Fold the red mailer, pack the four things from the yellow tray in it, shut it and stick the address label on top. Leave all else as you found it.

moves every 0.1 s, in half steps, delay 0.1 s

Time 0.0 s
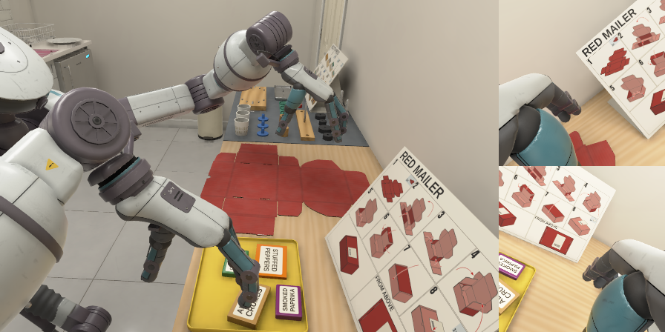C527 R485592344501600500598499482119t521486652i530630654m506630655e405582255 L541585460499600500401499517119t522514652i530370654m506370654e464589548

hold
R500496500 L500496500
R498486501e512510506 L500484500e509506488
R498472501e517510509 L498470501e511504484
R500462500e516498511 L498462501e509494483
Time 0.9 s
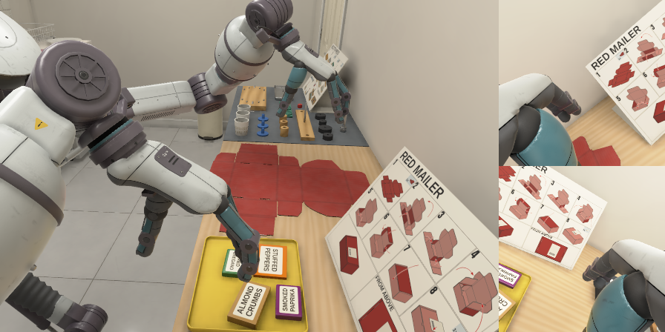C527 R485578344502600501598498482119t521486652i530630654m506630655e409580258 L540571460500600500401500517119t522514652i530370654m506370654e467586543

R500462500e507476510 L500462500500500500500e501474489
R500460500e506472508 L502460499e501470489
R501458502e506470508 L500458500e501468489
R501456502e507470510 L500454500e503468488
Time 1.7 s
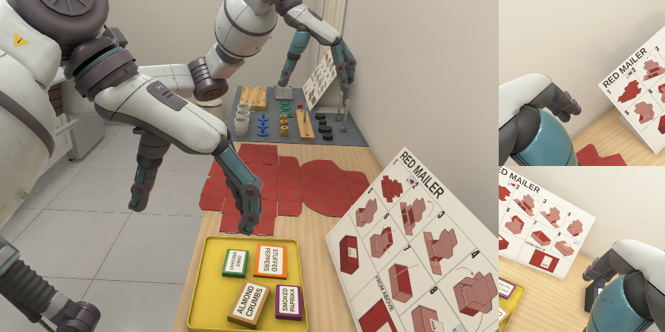C527 R485560344501600501598499482119t521486652i530630654m506630655e412569262 L540552460500600500401500517119t522514652i530370654m506370654e468573537

R501458502e506472511 L500458500e502468486
R500462500e504474509 L502462499e500472487
R502472499e502480509 L503472500e499478488
R502484499e502492509 L503484500e499488488
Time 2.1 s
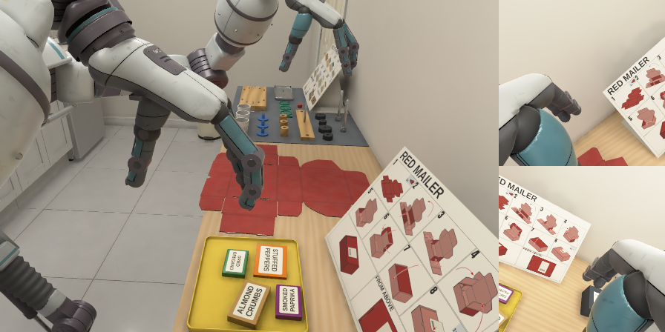C527 R485551344501600500598499482119t521486652i530630654m506630655e413562264 L540543460500600500401500517119t522514652i530370654m506370654e468566535

R503494500498500501500e507504510 L502496499e501502489
R501502502e508508507 L502504499501500502500e503508490
hold
R500496500500500500500 L500496500
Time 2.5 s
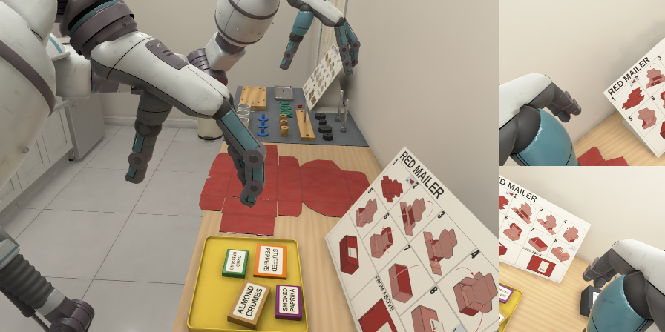C527 R486550344501600500598499482119t521486652i530630654m506630655e414563265 L541543460499600500401499517119t522514652i530370654m506370654e468566532

hold
hold
B499502500
B497505501
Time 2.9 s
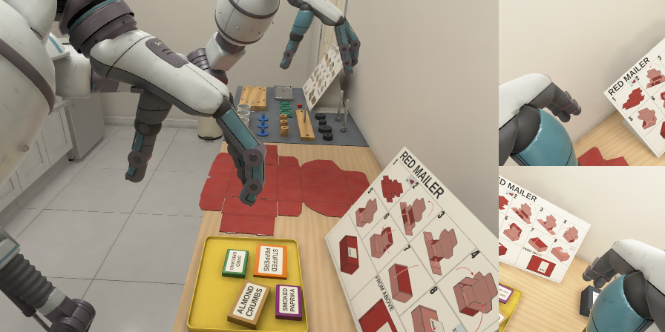C527 R485550344500600500598500482119t521486652i530630654m506630655e414562266 L541543460499600501401499517119t522514652i530370654m506370654e469566532

B495509502
B492512503
B490516504
B488520505
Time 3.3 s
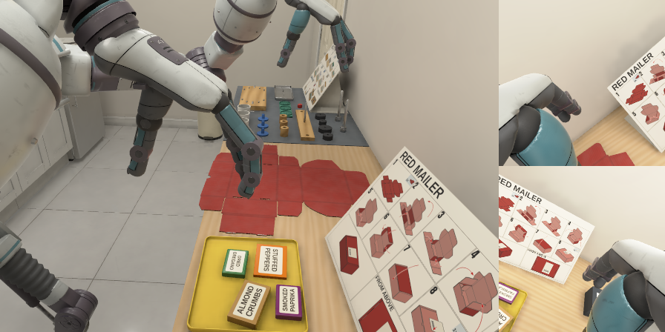C527 R484550349500600500599500483119t521486652i530630654m506630655e414562270 L539543465499600501401499516119t522514652i530370654m506370654e467566537

R498498501 B486523506
B485526506
B483529507
B481531507
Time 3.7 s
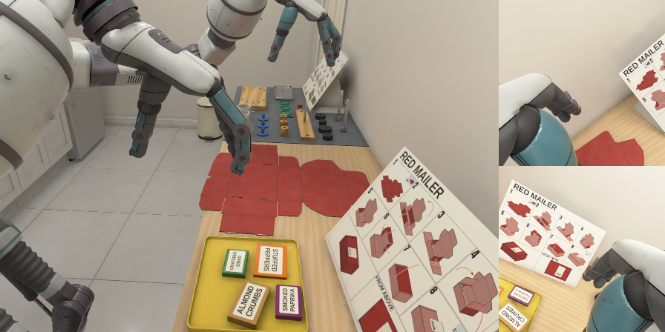C527 R481550363500600500599500485119t521486652i530630654m506630655e412562281 L534543480499600501401499515119t522514652i530370654m506370654e461566549

B480533508
B479534508
B478536509
B477537509
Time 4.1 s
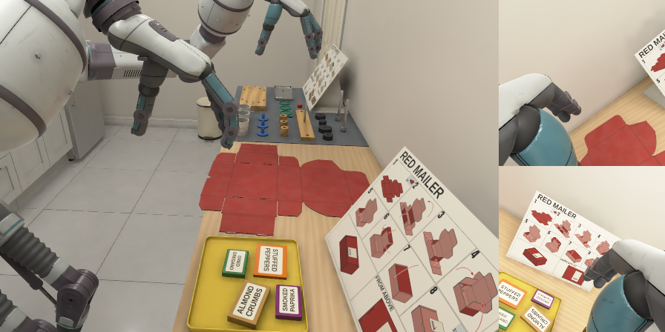C527 R476550383500600500599500487119t521486652i530630654m506630655e409562299 L526543501499600501401499512119t522514652i530370654m506370654e451566568

B477538509
B477538509
B477538510
B477538509
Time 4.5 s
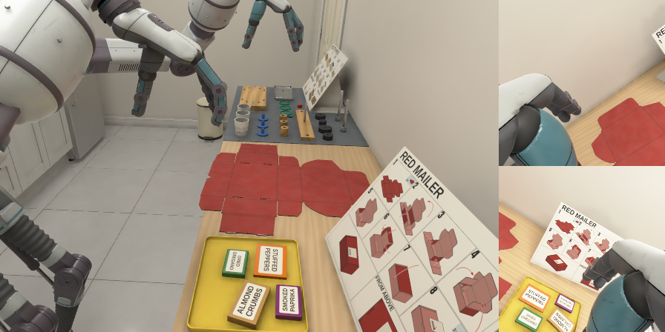C527 R470550405500600500599500490119t521486652i530630654m506630655e406562319 L516543524499600500400499509119t522514652i530370654m506370654e440566589

B477537509
B478536509
B479534508
B481533507
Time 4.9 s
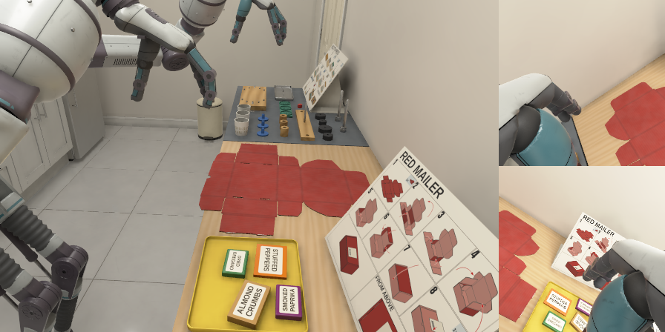C527 R463550426500600500600500493119t521486652i530630654m506630655e402562338 L506543547499600500400499507119t522514652i530370654m506370654e428566609

B482530507
B483528507
B485525506
B487522505
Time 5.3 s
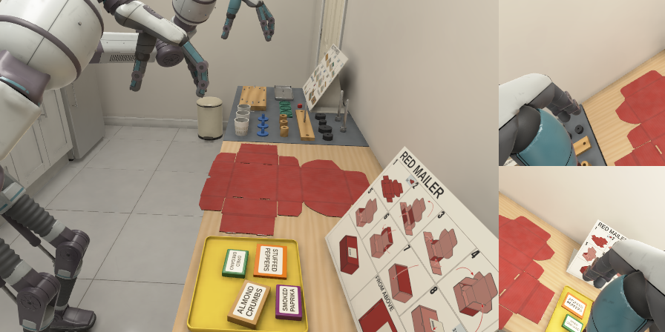C527 R458550442500600500600500495119t521486652i530630654m506630655e398562354 L498543564499600500400499505119t522514652i530370654m506370654e419566626

B489518505
B491515504
B493511503
B495507502
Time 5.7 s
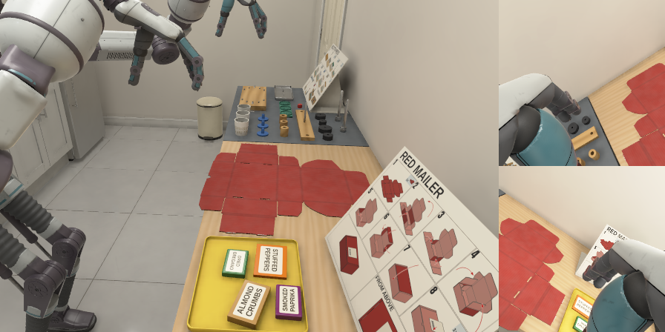C527 R454550452501600500600499496119t521486652i530630654m506630655e395562364 L493543575499600500400499503119t522514652i530370654m506370654e412566636

B498504501
hold
hold
hold
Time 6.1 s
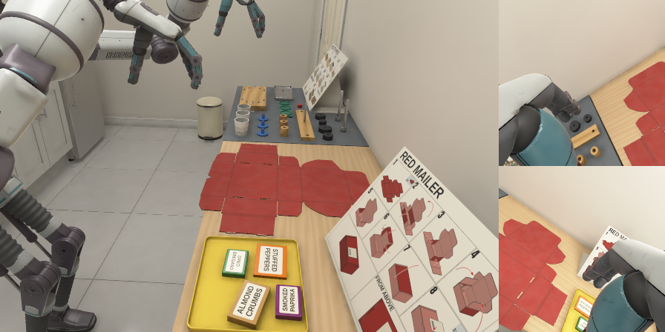C527 R454550454501600500600499496119t521486652i530630654m506630655e394562367 L492542577499600500400499503119t522514652i530370654m506370654e411566638

hold
hold
L498500501
L500506500
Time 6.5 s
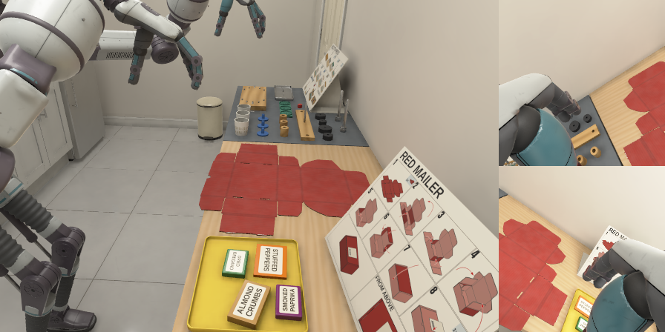C527 R454550454501600500600500496119t521486652i530630654m506630655e395562367 L492542577499600500400499503119t522514652i530370654m506370654e411566638

L502516499
L503530498500498497500
L502544496502496496500
L499558496501496494500
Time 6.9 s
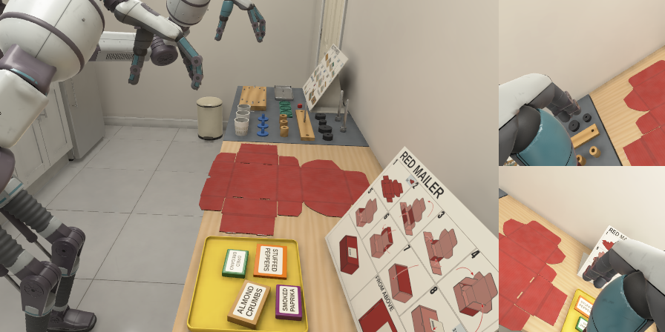C527 R454550454500600500600500496119t521486652i530630654m506630655e394562367 L493547576500600501400500502119t522514652i530370654m506370654e410568639

L495570494501496494500
L491578492502496493500
L487584490501496492500e461542528
L483590488501498492500
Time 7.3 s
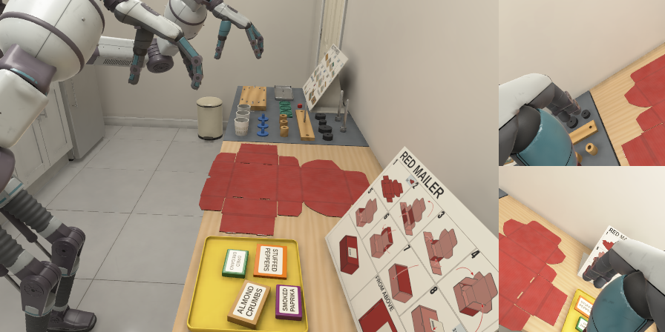C527 R454550454500600500600500496119t521486652i530630654m506630655e394562367 L491563575505600502400505499119t522514652i530370654m506370654e404577643

L476592485500500493500
L470590480500500493500
L466586478500502493500
L463582478498504494500
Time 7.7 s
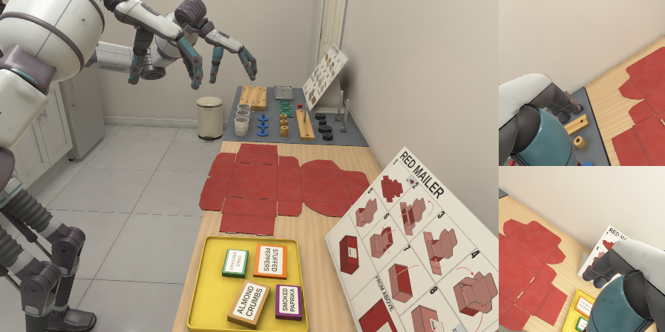C527 R454550454500600500600500496119t521486652i530630654m506630655e394562367 L486582571512599503401512498119t522514652i530370654m506370654e395587648

L459574479498504494500e453528524
L459564479499504496500e457520523
L463554481498504497500
L467544483496504498500
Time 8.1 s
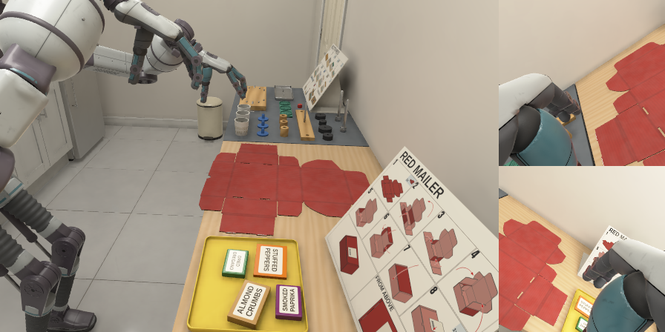C527 R454550454501600500600499496119t521486652i530630654m506630655e394562367 L478598566516599502401516502119t522514652i530370654m506370654e385594653

L472534486
L480522490499502498500
L491512494
hold
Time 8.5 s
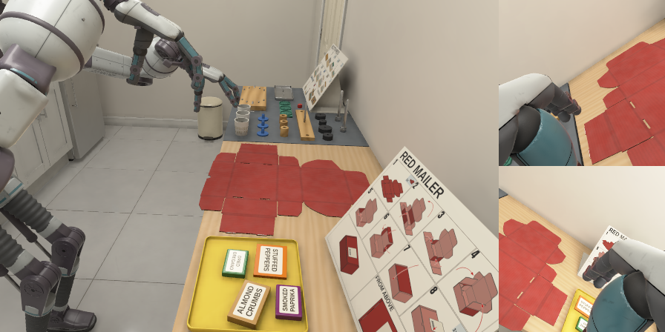C527 R454550454500600500600500496119t521486652i530630654m506630655e394562367 L472604563518598500402518503119t522514652i530370654m506370654e379597655

hold
L500500500
R500502500
R504508499
R509516498502500499500
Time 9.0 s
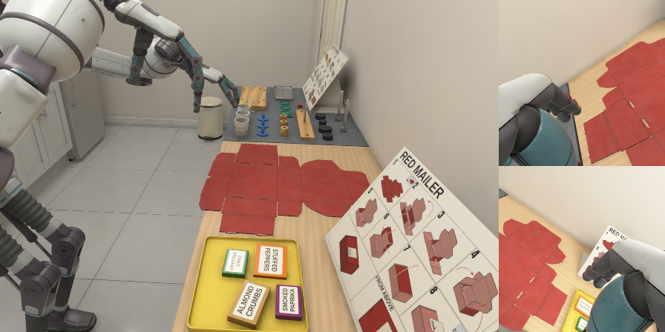C527 R454550454501600500600499496119t521486652i530630654m506630655e394562367 L472604563518598500402518503119t522514652i530370654m506370654e379598655

R512526496
R518536494502502496500e489532496
R522544493502502496500e488542494
R522554493502500496500e481544492
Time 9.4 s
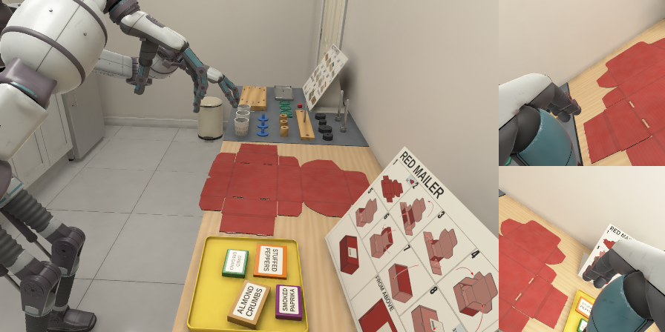C527 R457557453502600501600498495119t521486652i530630654m506630655e393567366 L472604563518598500402518503119t522514652i530370654m506370654e379598655

R524560492504500495500e474546489
R524566489502502493500e470548488
R522572486500502493500e467552487
R519572485500500493500e463550488
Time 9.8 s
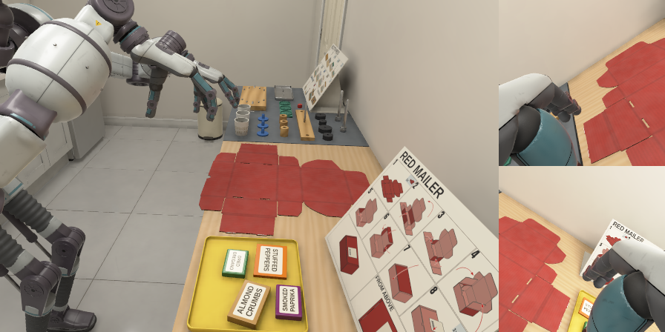C527 R463570451506600503600494495119t521486652i530630654m506630655e388576364 L472604563518598500402518503119t522514652i530370654m506370654e379598655

R517572487500500493500e462548486
R515574486500500493500e460548488
R511572484500500493500e459546489
R508566484497500492500e459538489
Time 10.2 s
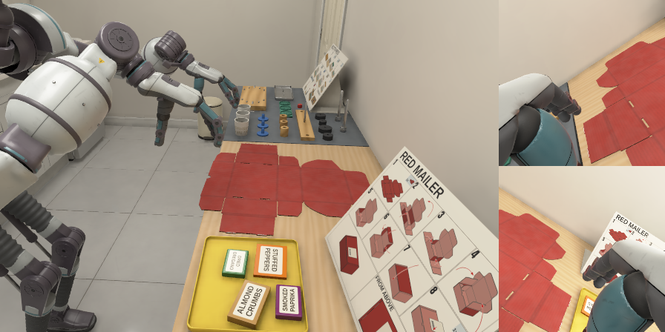C527 R467586448511599503599489495119t521486652i530630654m506630655e380587361 L472604563518598500402518503119t522514652i530370654m506370654e379598655

R505562486497500492500e463534491
R501554489498498494500e466530491
R500546490498498497500e470526493
R498536491498498497500e474518495
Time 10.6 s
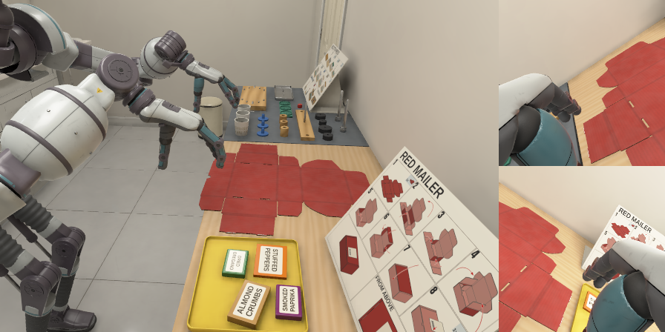C527 R468599445515599501599485496119t521486652i530630654m506630655e372595359 L472604563518598500402518503119t522514652i530370654m506370654e379598655

R498528494498500497500e481512495
R498520497498500497500e488510497
R500510500
hold
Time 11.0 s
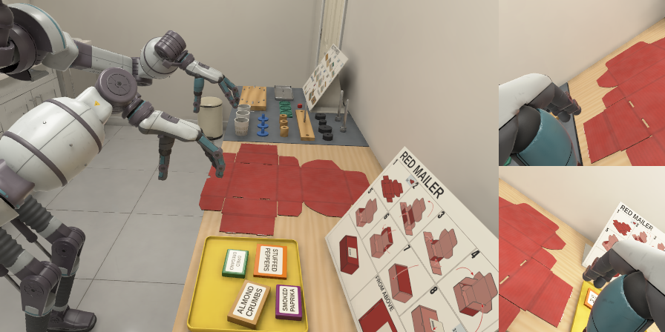C527 R468604444517598499598483496119t521486652i530630654m506630655e368598358 L472604563518598500402518503119t522514652i530370654m506370654e379598655

hold
hold
R547526502500500507500t500502501i500498501m500497500 L547524499500502507500t500498501i500502501m500503500
R592550505501502514500t500506501i500494501m500494500 L594546498501504514500t500494501i500506501m500506500
R616566507502502519500t500509501i500491501m500491500 L619562497501502517500t500491501i500509501m500509500e558516448
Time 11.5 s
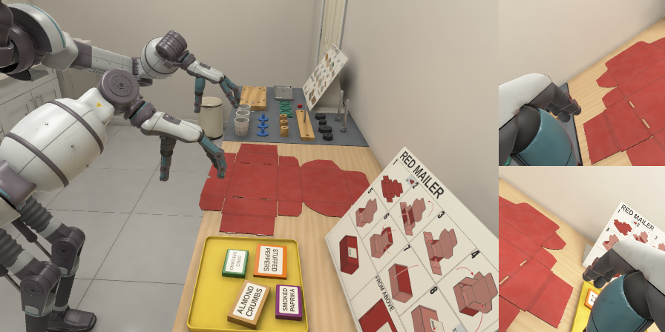C527 R471606444516599499599484496119t521487652i530629654m506630654e370599360 L475606563516599500401516504119t522513652i530371654m506370654e381599654

R616564507501502517500t500510501i500490500m500489500 L620560499499502516500t500490501i500510500m500511500
R609558504501504514500t500511500i500490500m500489500 L613554499499502516500t500490500i500510500m500511500
R605556505501504514500t500511500i500490500m500489500e569508563 L607552498501502514500t500489500i500510500m500511500
R605556505501502514500t500511500i500490500m500489500e571500566 L610552499501502512500t500489500i500510500m500511500
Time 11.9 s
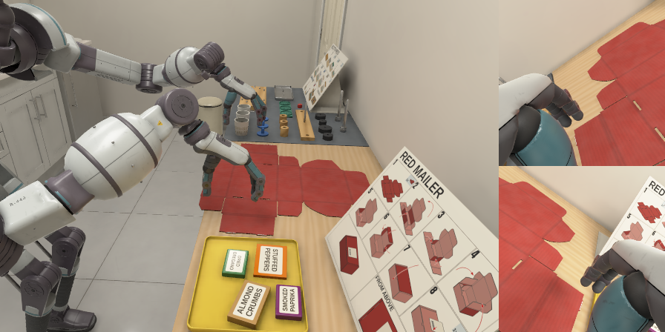C527 R495620445501600500600499494098t522499653i530617655m506617654e386604374 L500619563501600500400501506098t522502653i530383655m506383654e394602641

R605558505500502513500t500511500i500489500m500489500e565500568 L610556499501504512500t499489500i500511500m500511500
R578552503500502507500t500511500i500489500m500489500e546502553 L594552498500502510500t500489500i500511500m500511500
R544544502501502504500t500510500i500489500m500489500 L570546499500500507500t500490500i500511500m500511500
R516534501t500510500i500490500m500489500 L534538499t500490500i500510500m500510500
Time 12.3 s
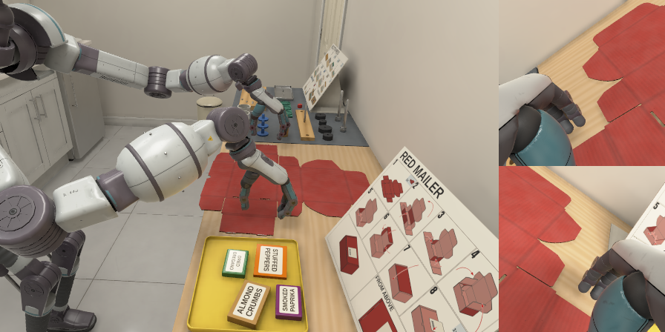C527 R515632447489599501599511493071t522512653i530603655m506604654e399604388 L522631563490600500401490508072t521488653i530397655m506396654e408602626

R503530500i500495500m500495500 L509530498500500497500t500492500i500505500m500505500
R497528500t500502500i500496500m500496500 L498530501t500498500i500504500m500504500
R500522500t500502500 L501530502t500498500
R500514500i500496500 L503522500i500504500
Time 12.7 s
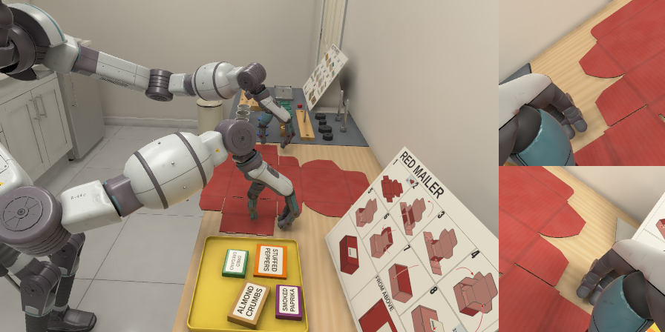C527 R517639447489599502599511492053t522521653i530594655m506595654e400607391 L526638563489599501401489508053t522479653i530405655m506405654e410603622

Rt499500500i501500500 Lt499500500i500501500
Rt500501500i500501500 L499500498t500499500i500499500
hold
Ri500501500 Li500499500
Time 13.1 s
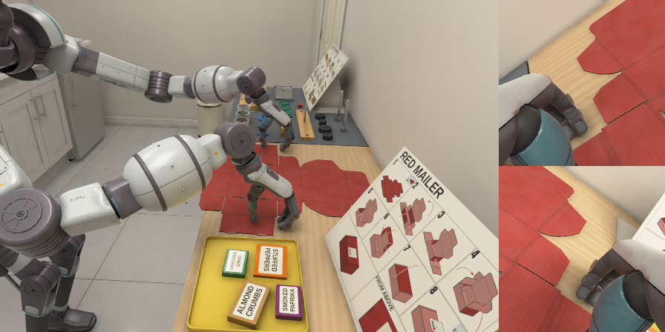C527 R518640447490599502599510492051t521522653i530593655m506593654e399607390 L526641563489599501401489508051t521478653i530408655m506407654e409605622

R500506500 L503504500
L503508500
L500506500
hold
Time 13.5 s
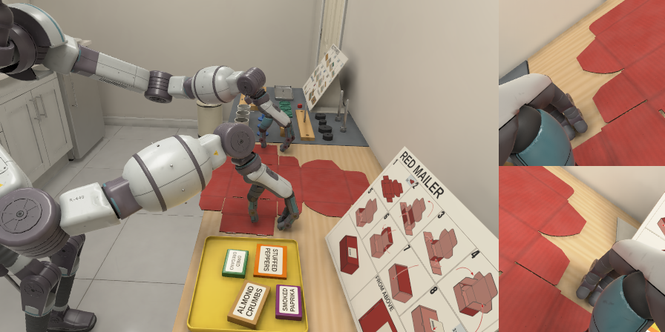C527 R518640447490600502599510492050t521523653i530593654m506593654e399607390 L526642563489599501401489508051t521478653i530407655m506407654e409605621

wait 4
L502502499
Ri500501501
hold
L502500499
Ri500502500
hold
L502504499
L502506499
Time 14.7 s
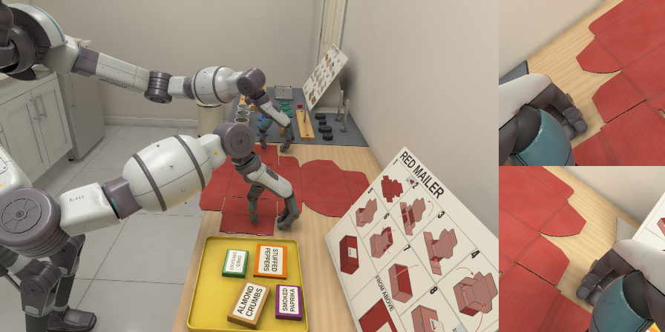C527 R517640447490600502599510492050t521523653i530593655m506593654e399607390 L526642563489599501401489508051t521478653i530407655m506407654e409605621

L500508500
hold
hold
R493506500 L490506503
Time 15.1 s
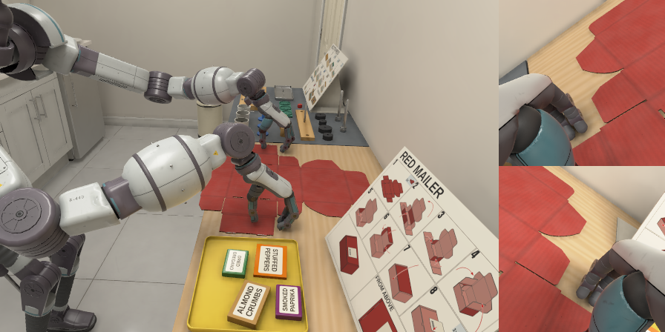C527 R517640447490600502599510492051t521523653i530593655m506593654e399607390 L526642563490599501401490508051t521478653i530407655m506407654e409605621

R484504502498498501500 L478506504
R477504503i501500500 L471506505e484500522
R474504505500498503500 L468504504500498503500
R472504503i500498500 L465504504
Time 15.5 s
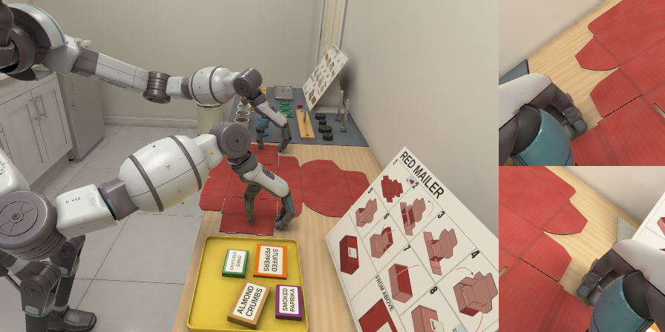C527 R515640447491600501599509493052t521523653i530596655m506593654e397608389 L523642563490600501401490508051t521478653i530406655m506407654e406606624

R471504502500498503500i500498500 L462504504501498502500i501501500
R470504500500498503500i500497500 L461504505501498502500
R468504502500498503500 L461504502500498503500i500502499
R470504503500496503500 L462504504500498503500
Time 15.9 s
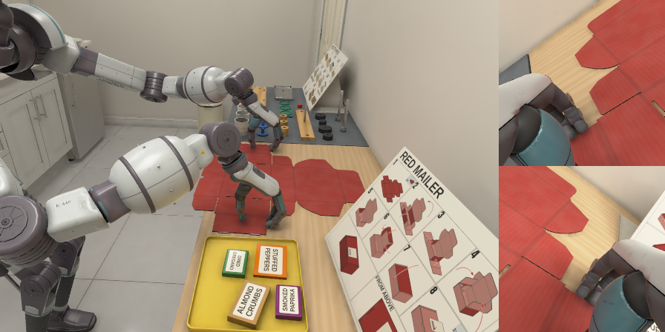C527 R509640448491600501599509494051t521523653i530595655m506593655e394609386 L515642564490600501401490506051t521478653i530406655m506407654e401607629

R472504503i500498500 L464504502500498503500
R483504501 L477504503
hold
R499504498 Li500499501
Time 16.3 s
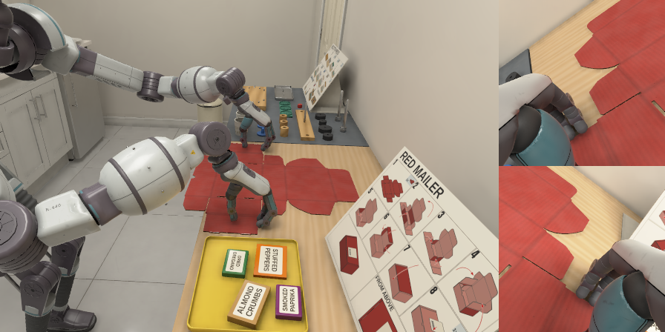C527 R503640448491600501599509496051t521523653i530593655m506593655e391610383 L508642564490599500401490505050t521478653i530408654m506407654e397608633

Ri499498499
R497498502500500500500e501494494 L500500497m499499501
R482474519500500493500 L503482475493508500500
R465448540500500480500 L507464444484518499500i500499500
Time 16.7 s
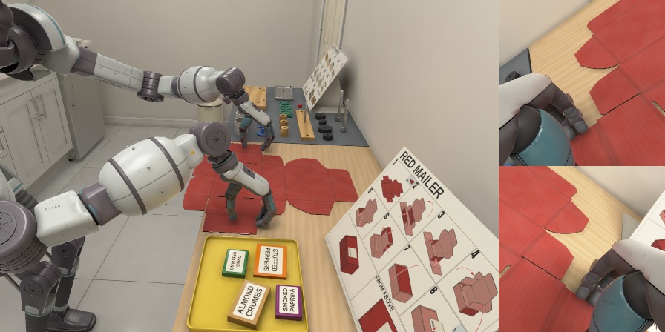C527 R503640448491600501599509496050t521523653i530592654m506593655e390610383 L508642564489599500401489505050t521478653i530408655m506407654e398608633

R438448567499500466500i500501501 L510466411476530498500e521502471
R419466588499498456500 L510486389470538498500e524514459
R409480598498498451500 L512496377465540497500m501500499e523526447
R407488599498498451500i500501500 L513498379465538497500e524528439
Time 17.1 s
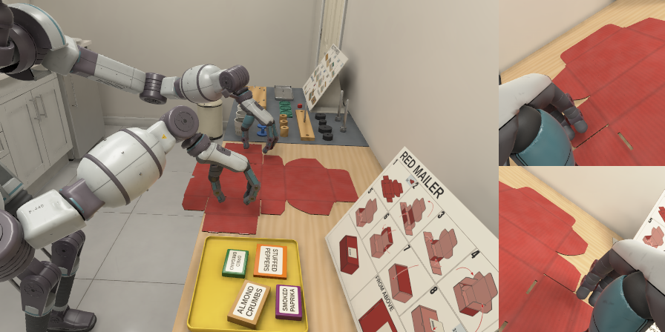C527 R492630461515599500599485496050t521523653i529593655m506593655e384613379 L510637546489598486404493527051t521478653i530407655m505406655e402609627

R402496595499500456500 L513502392468534497500
R397510589500500460500 L509510413473530498500
R393520584498498464500e452570532 L504524449483518498500
R397530579498498468500e451564535 L502534483
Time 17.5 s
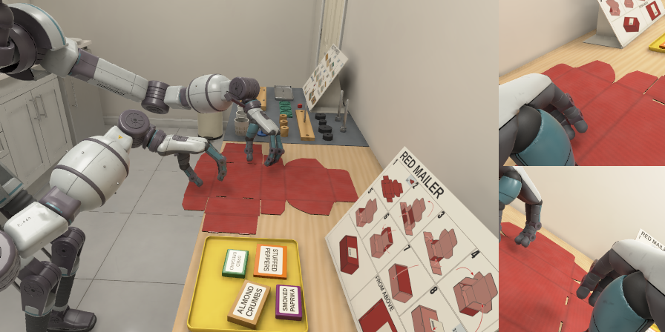C527 R472628481547588499588453496050t521523653i529593655m506593655e373627383 L512637522484593468415503552051t521478653i530407655m506406654e407615614

R416546565499500476500e449558532 L500538500
R445560547499500483500e454548525 L500534500
R491560524500500490500e474528515 L499526498
R532550506e496508508 L499526498m499500501
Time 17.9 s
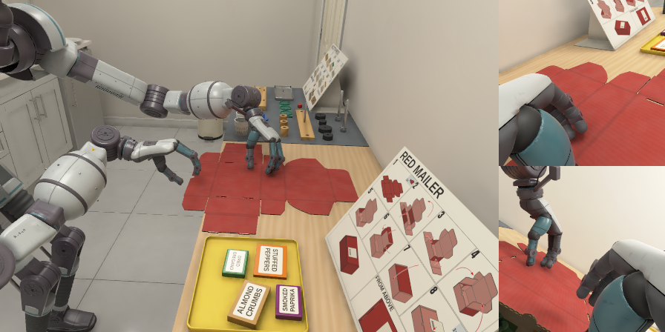C527 R455636495563578498577437497051t521523653i529593655m506593655e363639389 L513642520484592465416506554051t522477653i530407655m506406654e406617612

R556520497500500503500e519494505 Lm499501501
R556490497e532488506 Lm499501501
R537462499500500507500e538484506 Lt499500500
R522444499501500512500e542480506 Lt499499500
